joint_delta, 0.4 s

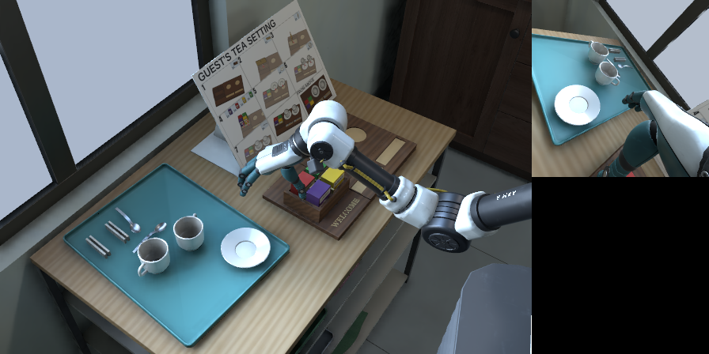R joints 31 15 98 24 -87 -8, 578 -280 112, 1 4 -100, 97 23 2, 96, tips 15 -19 120, 22 112 121, 4 113 121, -13 113 118, -28 108 99. Torso joints 290. Base. Camera 306 530 1061, 23 -65 -72, -95 -32 -1

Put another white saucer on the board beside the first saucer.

R546374384458537355500t499500500i500500500r500500500l499502498 B500500500
